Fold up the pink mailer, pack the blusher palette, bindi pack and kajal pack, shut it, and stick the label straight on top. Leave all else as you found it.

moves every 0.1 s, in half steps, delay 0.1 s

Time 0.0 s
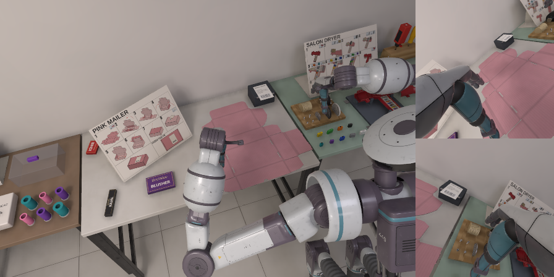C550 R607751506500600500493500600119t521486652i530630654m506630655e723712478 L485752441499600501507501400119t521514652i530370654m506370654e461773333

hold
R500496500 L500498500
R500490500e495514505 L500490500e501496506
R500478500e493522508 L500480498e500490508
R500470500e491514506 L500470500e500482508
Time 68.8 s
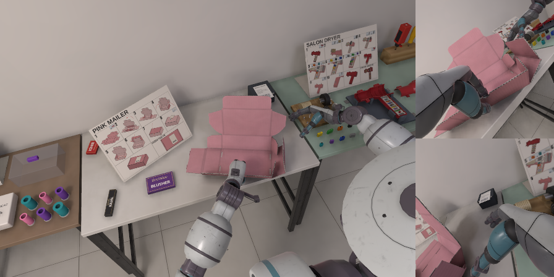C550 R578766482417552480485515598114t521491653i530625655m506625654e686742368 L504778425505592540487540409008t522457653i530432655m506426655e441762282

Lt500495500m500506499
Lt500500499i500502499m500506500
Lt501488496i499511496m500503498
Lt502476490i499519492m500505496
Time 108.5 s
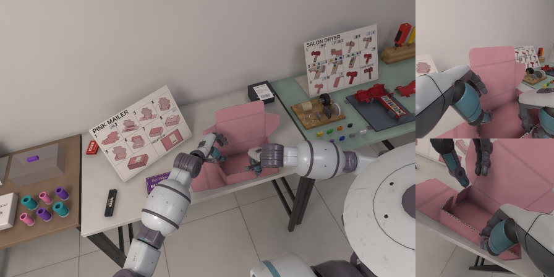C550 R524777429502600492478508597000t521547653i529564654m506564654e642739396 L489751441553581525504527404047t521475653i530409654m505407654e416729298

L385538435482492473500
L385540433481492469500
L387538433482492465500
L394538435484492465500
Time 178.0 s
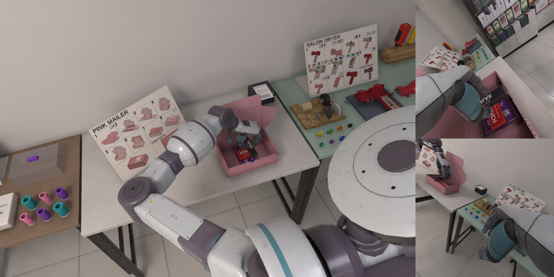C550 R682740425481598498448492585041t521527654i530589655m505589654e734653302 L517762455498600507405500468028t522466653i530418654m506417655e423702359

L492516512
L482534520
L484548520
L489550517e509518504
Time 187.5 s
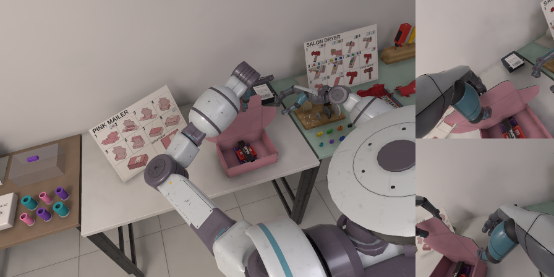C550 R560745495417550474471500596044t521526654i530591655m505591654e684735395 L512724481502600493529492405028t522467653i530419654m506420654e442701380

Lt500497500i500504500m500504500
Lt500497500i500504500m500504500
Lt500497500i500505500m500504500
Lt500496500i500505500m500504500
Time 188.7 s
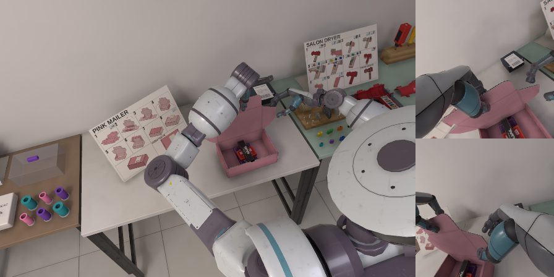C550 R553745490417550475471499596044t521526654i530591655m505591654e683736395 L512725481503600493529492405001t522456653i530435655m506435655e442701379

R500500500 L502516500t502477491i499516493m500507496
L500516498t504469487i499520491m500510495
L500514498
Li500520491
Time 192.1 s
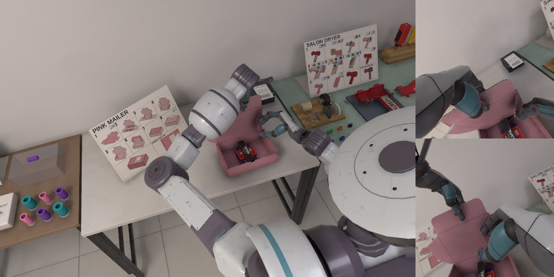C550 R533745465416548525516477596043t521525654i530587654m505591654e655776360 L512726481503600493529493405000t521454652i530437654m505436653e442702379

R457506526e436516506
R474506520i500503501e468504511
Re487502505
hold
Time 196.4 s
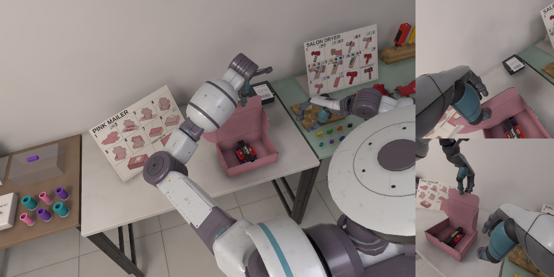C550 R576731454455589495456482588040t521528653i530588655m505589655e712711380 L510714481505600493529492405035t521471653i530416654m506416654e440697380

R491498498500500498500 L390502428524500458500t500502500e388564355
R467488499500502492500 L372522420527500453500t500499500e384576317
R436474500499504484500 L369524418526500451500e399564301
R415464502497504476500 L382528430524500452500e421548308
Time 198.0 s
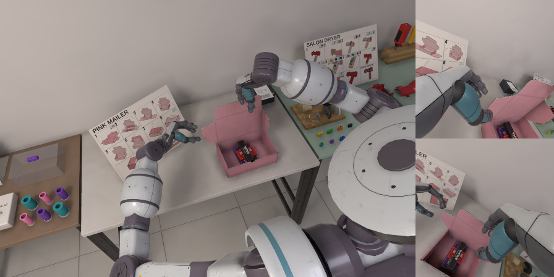C550 R517708464503600491466509594040t521527653i530588655m505589655e626699436 L457745462583550525529500404045t521475653i530410655m506409654e415733310

R450506562502506502500
R462506551502506502500
R480504529
L502500500
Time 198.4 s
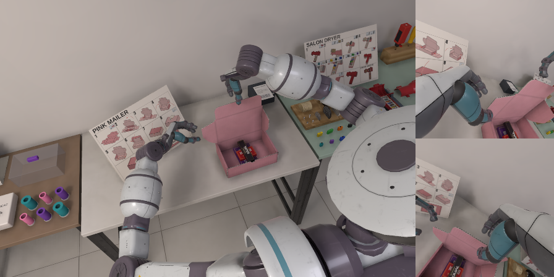C550 R505708479503600491471509595040t521527653i530588655m505589655e616697437 L456745462583550525529500404045t521475653i530410655m506409654e415733310

hold
hold
hold
hold
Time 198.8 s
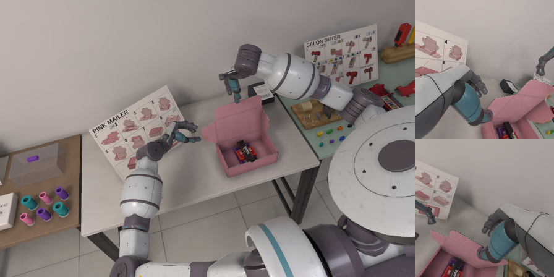C550 R505708480502600492471508595040t521527653i530588655m505589655e615697437 L457744462583550525529500404045t521475653i530410655m506409654e415733310

R500502500 L498502500
R500502498
hold
R500500498
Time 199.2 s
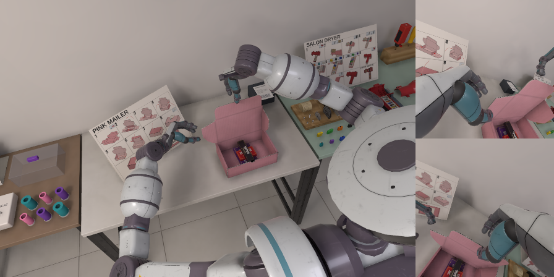C550 R505708480502600492471508595040t521527653i530588655m505589655e615697437 L457745462583550525529500404045t521475653i530410655m506409654e415733310

hold
Rt500501500i500499500m500499500
R500510500t500504500i500495500m500496500
R500526498t500506500i500494500m500494500e508510498
R501538496i500494500m500494500e511516495
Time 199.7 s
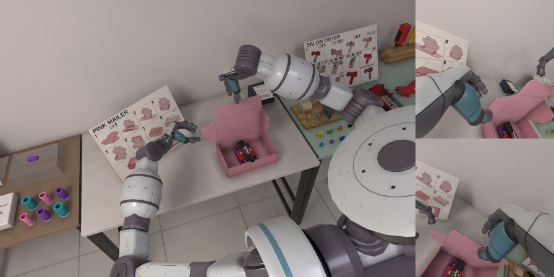C550 R505709480502600492471508595038t521529653i530586655m505588655e615697437 L457745462583550525529500404045t521475653i530410655m506409654e415733310

R502540498t500505500i500494500m500494500e509520494
R500538498t500504500i500494500m500494500e509520494
R499542496t500504500i500494500m500494500
R499540496t500505500i500494500m500494500
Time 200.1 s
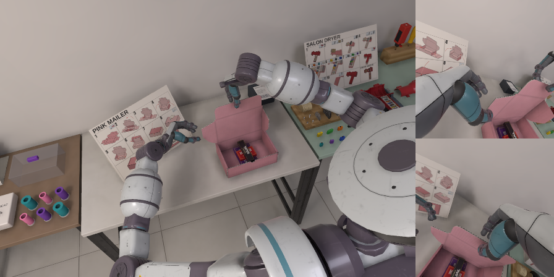C550 R505717480502600492471508595023t521535653i530578655m505580655e617701436 L457745462583550525529500404045t521475653i530410655m506409654e415733310

R500536498t500505500i500494500m500494500
R502526498t500505500i500494500m500494500
R502514500t500505500i500493500m500494500
Rt500505500i500493500m500494500
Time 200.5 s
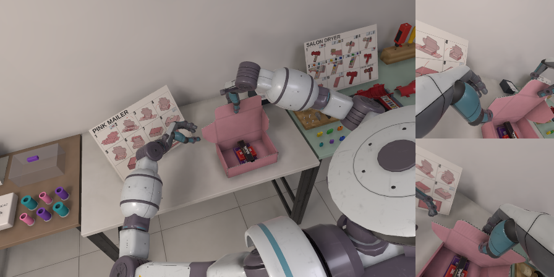C550 R505725479502600492471508595010t522541654i530571655m505572655e618705435 L457745462583550525529500404045t521475653i530410655m506409654e415733310

Rt500505499i500495499m500494499
Rt500506499
Rt500507498i500493498
Rt502519493i499486495m501495497
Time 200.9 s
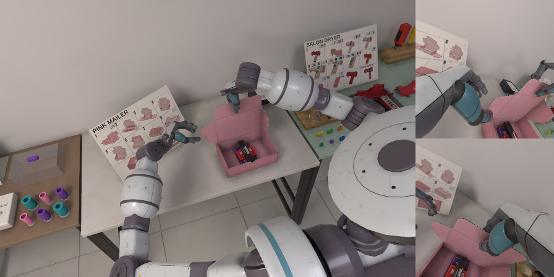C550 R505725479502600492471508595000t522545653i530566655m505566655e618706435 L457745462583550525529500404045t521475653i530410655m506409654e415733310

Rt503530488i499478491m501491495
Rt504531486i499478489m501490494 L513500503
Rt504531486i500477489m501490495 L533500509
L546500514
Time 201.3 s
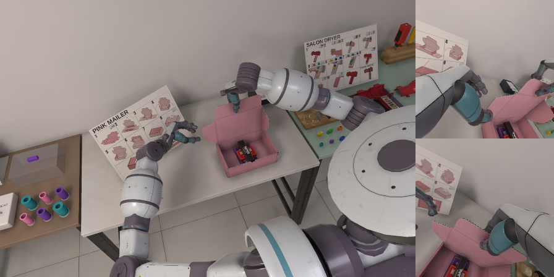C550 R505725479502600492471508595000t521547653i527564655m506565654e618706435 L457745462583550525529500404045t521475653i530410655m506409654e415733310

Rt504531487 L546498514
R500502500 L533498509
R500508498
R500512498 L502500500
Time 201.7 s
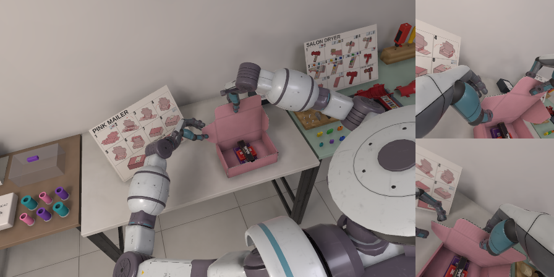C550 R505725479502600492471508595000t522547653i530564655m506565654e618706434 L466744465583550525529500404045t521475653i530410655m506409654e417734313

R500518498
R500520500
hold
L499502504
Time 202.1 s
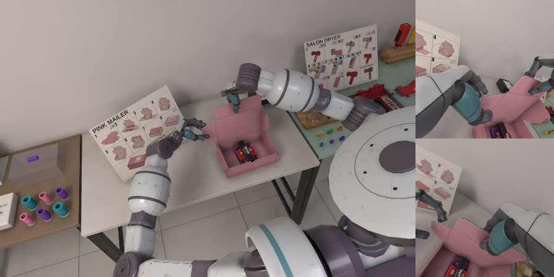C550 R505725479502600493471507595000t522547653i530564655m506565654e618706434 L467744465583550525529500404045t521475653i530410655m506409654e417734313

hold
hold
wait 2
L499496504
hold
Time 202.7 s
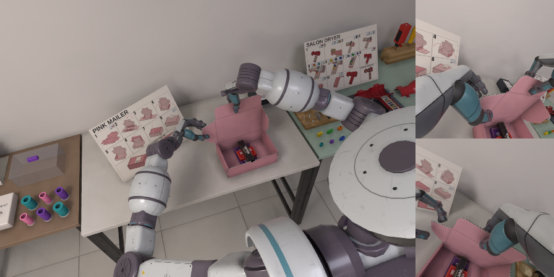C550 R505725479502600493471507595000t522547653i530564655m506565654e618706434 L467745465583550525529500404045t521475653i530410655m506409654e417735314

L499498504
hold
hold
L505500478e486488474
L514500452
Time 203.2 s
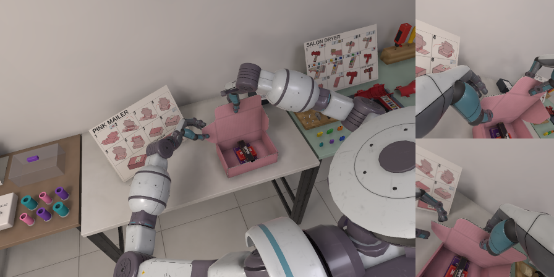C550 R505725479502600493471507595000t522547653i530564655m506565654e618706434 L467744465583550525529500404045t521475653i530410655m506409654e417734314

L523498438
L534498439500498500500
L547502451502490502500
L558506465507484503500i500505499
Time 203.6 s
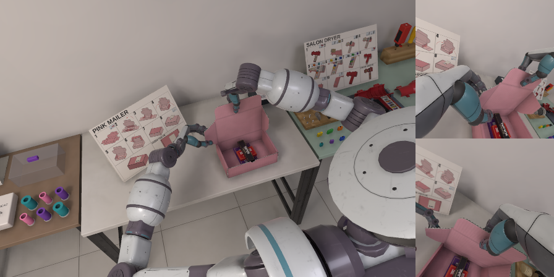C550 R505725479502600493471508595000t522547653i530564655m506564654e618706434 L472744453583550526530500405047t521475653i530406655m506409654e413731303

L560506477509480504500e523544466
L559506487511478504500i500507499e556588475
L557506500511474506500i500506499e587618485
L557506510514470507500i500505499
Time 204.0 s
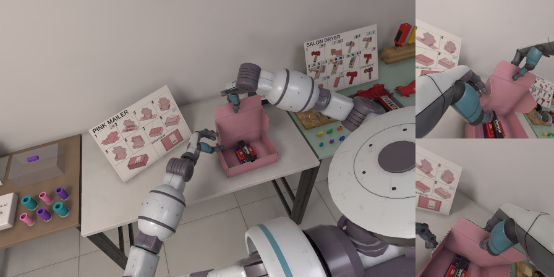C550 R505725479502600493471508595000t522547653i530564655m506565654e618706434 L481744448577550538541506409046t521475653i530408655m506409654e417739295

L557506518514468509500
L555508525512468510500i500501500
L548506532512468510500
L542508542510472508500i500498501
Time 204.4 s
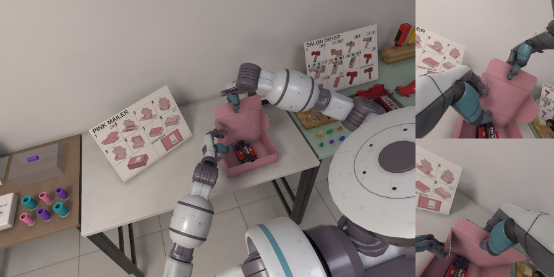C550 R505725479502600493471508595000t522547653i530564655m506565654e618706434 L494745451562549561561518423043t521475653i530413654m506409654e443765295

L535506548508480507500
L527506549503488503500i501497501
L514506538i501497500
L507504521
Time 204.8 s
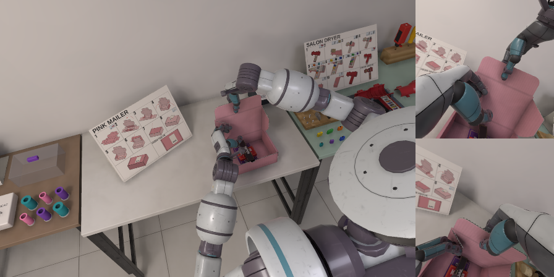C550 R505725479502600493471507595000t522547653i530564655m506565654e618706434 L501746460550548572571525434044t521475653i530412655m506409654e465778303

Li500499500
Lm500498501
L496502491m500497501
L484502463e468490458
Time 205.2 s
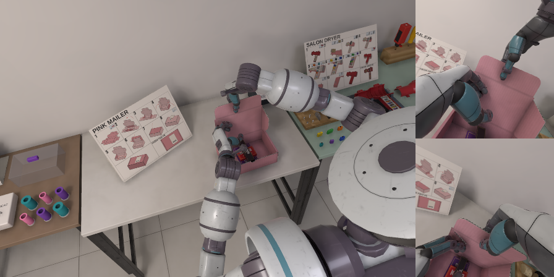C550 R505725479502600493471507595000t522547653i530564655m506565654e618706434 L501746461549548573571525435044t521475653i530409655m505411654e468779305

L471502441499508506500
L463500432497518513500
L459496435494526518500i499499500m500501500
L461496443493530522500
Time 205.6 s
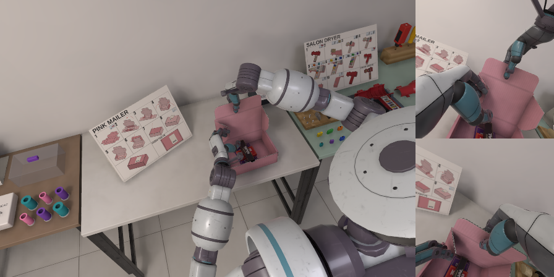C550 R505725479502600493471507595000t522547653i530564655m506565654e618706434 L497746450551551569566528431045t521475653i530410655m506408655e456774294

L460496447491530523500
L460494447491530523500
L456488448489532523500
L452482449487530523500e390354473
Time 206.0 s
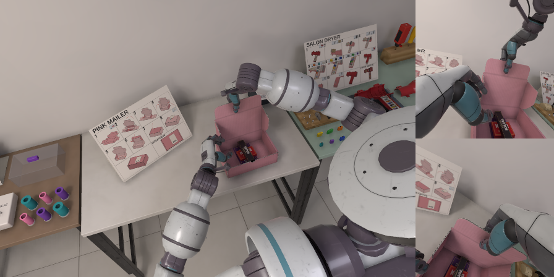C550 R505725479502600493471507595000t522547653i530564655m506565654e618706434 L489745438554563556546533418045t521475653i529409655m506409655e427751284

L440464452481528527500e409360479
L430448454473526528500e420350491
L425436459472522529500e432352499
L435442467473516524500e454382504
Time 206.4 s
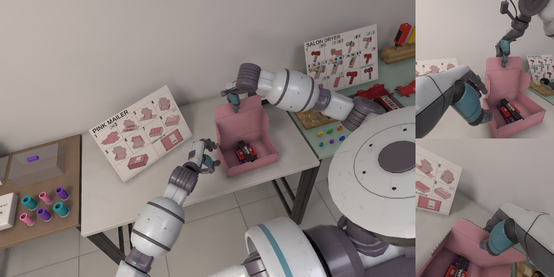C550 R505725479502600493471507595000t522547653i530564655m506565654e618706434 L479740427550577539525530408045t521475653i529409655m506410655e407722280

L456462479479510517500
L478478493
hold
hold
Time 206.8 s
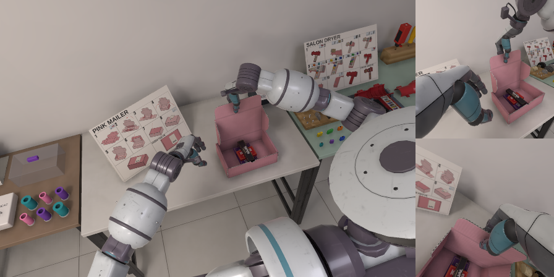C550 R505725479502600493471507595000t522547653i530564655m506565654e618706434 L468730420540589521513518402045t521475653i529409655m506410655e401705280

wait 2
L498502502
L498504502
hold
L498504502
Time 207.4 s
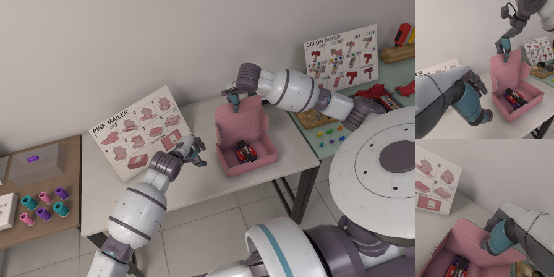C550 R505725479502600493471507595000t522547653i530564655m506565654e618706434 L467730420540589521512518402045t521475653i529409655m506410655e401705280

hold
hold
L485518534499516506500t500499500i501501500m500502500
L470534568501532514500t500495500i501505500m500505500
L459546595504542518500t500492500i500508500m500508500
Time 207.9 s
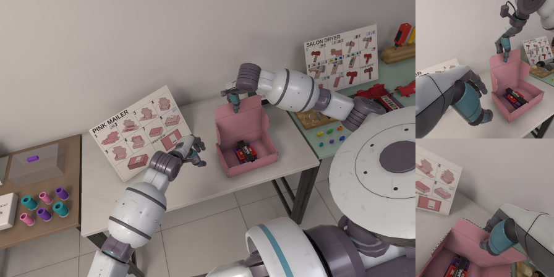C550 R505725479502600493471507595000t522547653i530564655m506565654e618706434 L467731421540589521511518402045t521475653i529409655m506410655e401707282

L454552608505548521500t500490500i500510500m500510500
L455558614504552520500t500489500i500510500m500511500
L464558614506556517500t500490500i500511500m500507500
L477556611506558509500t500495500i500505500m500505500
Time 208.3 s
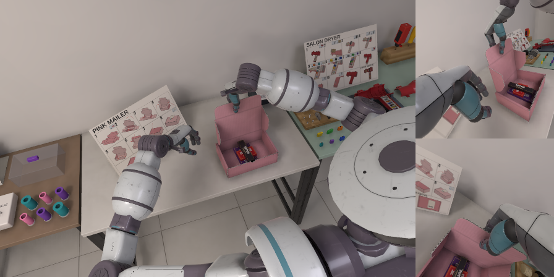C550 R505725479502600493471507595000t522547653i530564655m506565654e618706434 L457743443531594509472519406023t521464653i530420655m506421655e407719306

L491554608504558501500t500497500i500505500m500504500
L503550598501554496500m500501499
L512546583498548492500t501492498i500506498m500503499
L518542574498542492500t500498500i500501500m500501500
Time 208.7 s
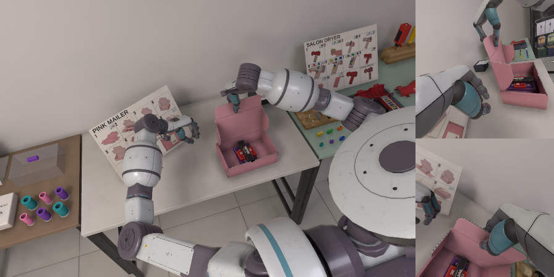C550 R505725479502600493471507595000t522547653i530564655m506565654e618706434 L454754465532595499436521426010t521458653i530428655m506427654e421726339

L526540564499536494500t500497499i500502499m500501500
L531538559499532494500t499503501i500498501
L542538550499526494500t500501500
L568540540498518498500
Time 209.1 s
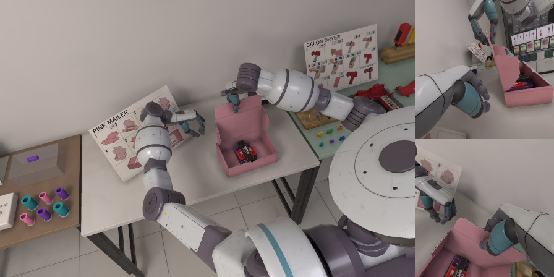C550 R505725479502600493471507595000t522547653i530564655m506565654e618706434 L460762478537592488419526447005t522454653i530430654m506428654e439721367

L591542531498510502500i500499500
L601540523e536528513
L602536518e525534501
L597536512
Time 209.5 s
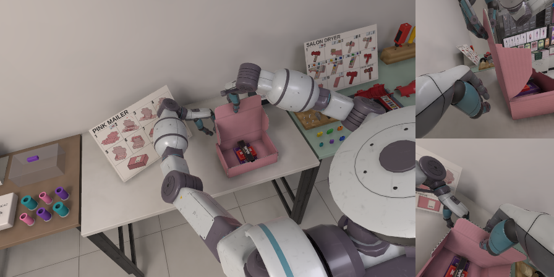C550 R505725479502600493471508595000t522547653i530564655m506565654e618706434 L475769485538591484415527454007t522455653i530429655m506428654e452721378

L589534505
L570526491
R500520498502500502500 L550520477
R501520494515500505500 L526512470
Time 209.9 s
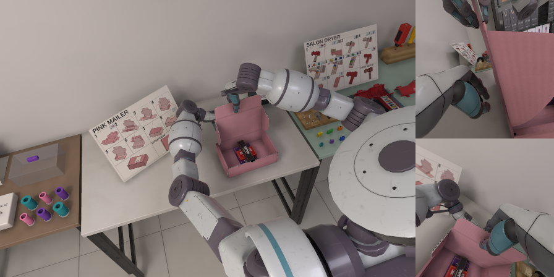C550 R505725479502600493471507595000t522547653i530564655m506565654e618706434 L497776486537592484415526454007t522455653i530428655m506428654e456729376

R502520489528498508500 L512506473
R503522487535498511500e543524489 L505504485
R503522487535500511500
R502524489535500511500
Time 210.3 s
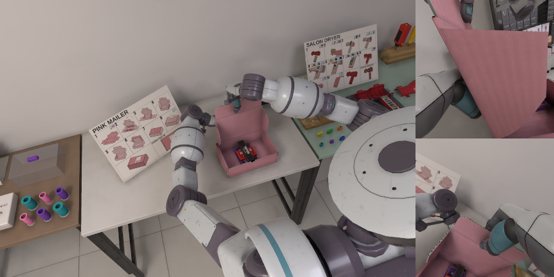C550 R505725478496599511471488595000t522548653i530564655m506565654e625709433 L501777480537592484415526454007t522455653i530428655m506428654e453734370

R502526491537500510500
R502528489537500510500
R504530489537500510500 L498502500
R502530489536498513500e532536479
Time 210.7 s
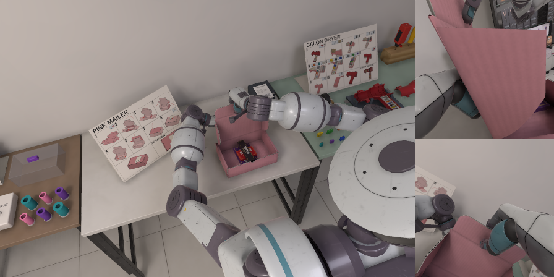C550 R506725477490593534473464589000t522548652i530565655m506566654e631715430 L501777480537592484415526454007t522455653i530428655m506428654e454734370

R502532491536498513500e528534479
R503532493537500510500e524538478
R501534494537500510500e519542475
R501534496537500510500e517542476
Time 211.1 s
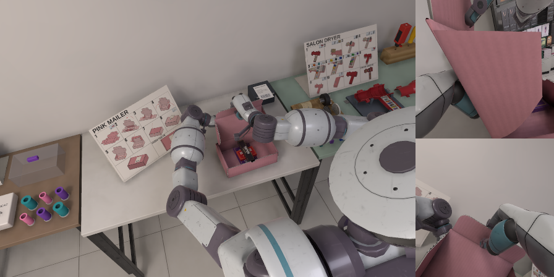C550 R506726475481577560477437574000t522549652i530566655m506567655e637721427 L501777480537591484415526454007t522455653i530428655m506428654e453734370

R501536496537500510500e515540474
R500536498537500512500e511540475
R500536498536500513500e507538476
R500538500535500511500e504536479
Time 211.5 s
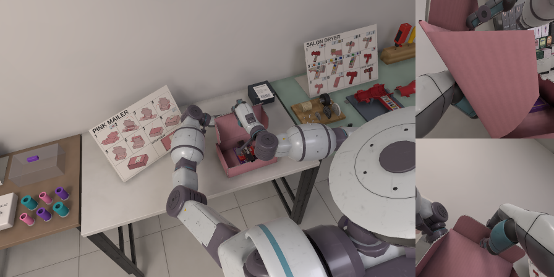C550 R506728474476559577483419556000t522550652i530566656m506567655e640728422 L501777480537591484415526454007t522455653i530428655m506428654e453734370

R500538500535500511500e500534480
R498540502537500510500e494530483
R497542505535500511500
R497542507535500511500 Lt500501501
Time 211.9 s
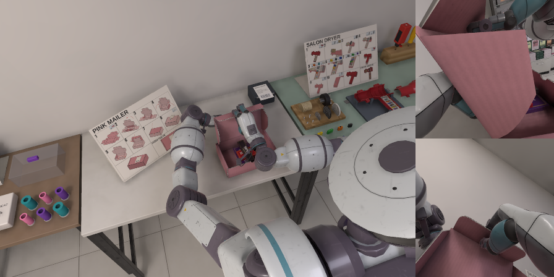C550 R507730474472534590491406532000t522550652i530567656m506567655e640734419 L501777480537592484415526454007t522455653i530428655m506428654e453734370

R497540507535500511500
R497540507533500509500e474518493
R497534507526500507500
R497526505513500503500
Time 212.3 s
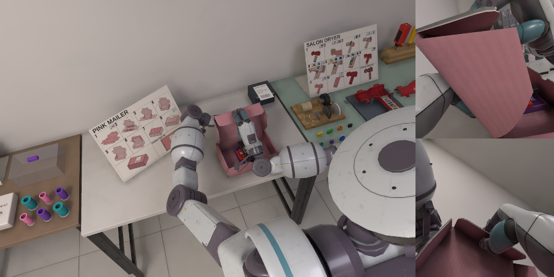C550 R506735475471502596500400502000t522550652i530566656m506567655e635739417 L501777480537591483415526454008t521457654i530428655m506428654e454734371

hold
Lt500499500
hold
R500512500493500497500t502519492i499483493m500492496
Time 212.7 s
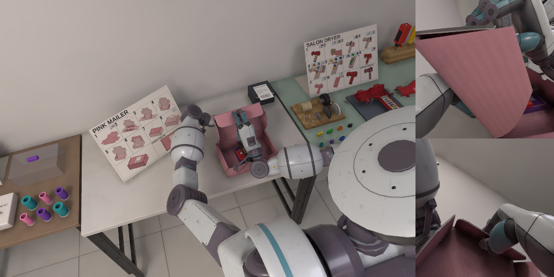C550 R506736476471495595502400495000t522549652i530566656m506567655e633739416 L501777480537591483415526454008t521457654i530428655m506428654e454734371

R500500500480500494500t500505499i500496499m500498500
R500488498467500489500t500499500i500501500m500501500
R501480496463498488500e530480506 Lt501500499
R501476496463498488500i500500499m500500499e524476509
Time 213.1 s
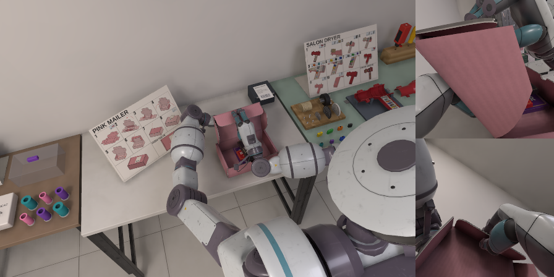C550 R506735476471507595498400507000t522548653i530568656m506569656e636739416 L501777480537591483415526454007t521456654i530428655m506428654e454734371

R500476498463500488500t500499499i500500499m500500499e519476510
R500482498461500488500t500496500i500503500m500503500e513480512 L500504500
R500484498463500488500t500492500i499509499m500507499e509478512
R500484498463498488500t500489501i499511499m500510500e503476516 Lt500500501
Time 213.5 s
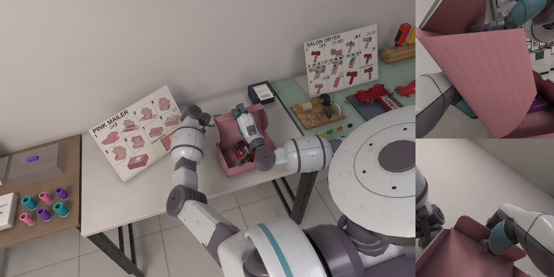C550 R506731475472531591491405530002t522547652i530570656m506570655e640734419 L501777480537591484415526454007t522455653i530428655m506428654e454734370

R500482500463500488500t500488501i500511499m500510500e500472516
R503482493465500489500t500488500i500510500m500510500e498472517
R506470480472500492500t500489500i500509500m500510500
R511466465478500493500t500492500i500507500m500508500
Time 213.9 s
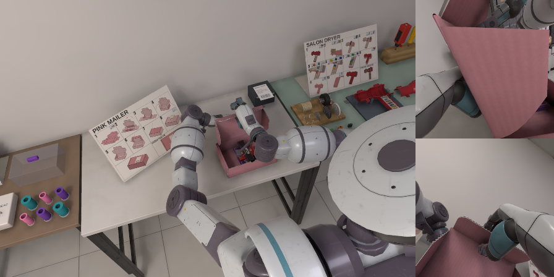C550 R506728474476559577483419557029t521533653i530583654m506583655e640728422 L501777480537591484415526454007t522456654i530428655m506428654e453734370

R515460456485500495500
R514456462484500493500i500502500e497474513
R510452488474500491500e487458523
R504448518463500488500e476446530
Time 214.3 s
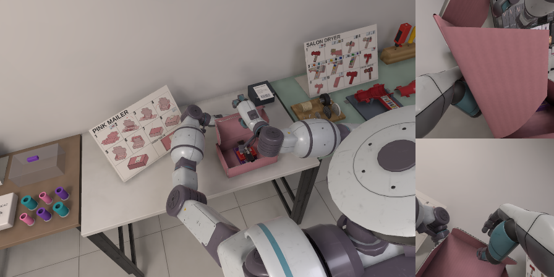C550 R509720466479570568479429567044t521525653i530590655m506590655e639724424 L501777480537591484415526454007t522456654i530428655m506428654e453734370

R497454544451500484500e467442534
R494458559447500483500e456438534
R492474557445500481500e451444527
R490494547445500481500e445456520
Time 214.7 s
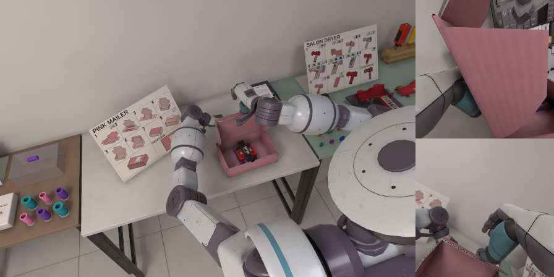C550 R510712470485587546474451583045t521525653i530590655m506591655e633712431 L501777480537591484415526454007t522456654i530428655m506428654e453734370

R488508539445500483500e442466517
R489520535445500483500e439474513
R490524537445500483500e435474510
R487522536449500484500
